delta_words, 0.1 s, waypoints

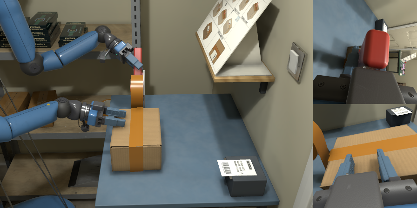R -124 704 1031, 97 22 3, 3 0 -100, 50. L -69 609 1272, 72 47 -51, 2 -75 -66, 27. Base. Camera 834, 0 53 85, 100 -1 0

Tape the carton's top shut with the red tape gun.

R down 9 near 3 tipleft 1 L right 3 up 32 near 54 tipaway 14 close 27 B501500500
